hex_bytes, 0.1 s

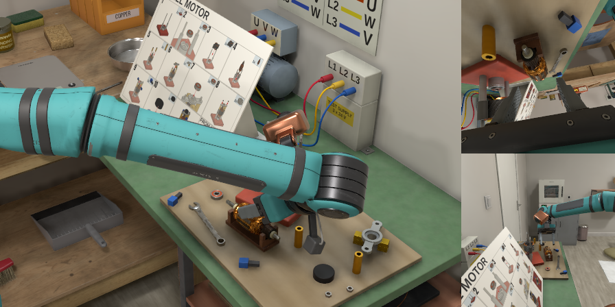R 52 760 952, -48 64 60, -79 0 -62, 63. Camera 853, 0 56 83, 100 0 0

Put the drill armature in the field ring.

8007FF8007E37FF7EB6E6
